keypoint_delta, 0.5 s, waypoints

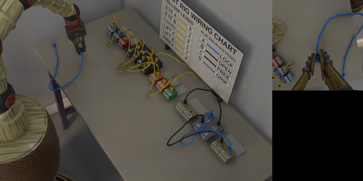R -273 1383 1393, 5 99 14, -96 9 -25, 13. Base. Camera 1502, 1 78 63, 100 -1 0

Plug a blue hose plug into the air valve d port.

R569479313543478531567483552 B500500500
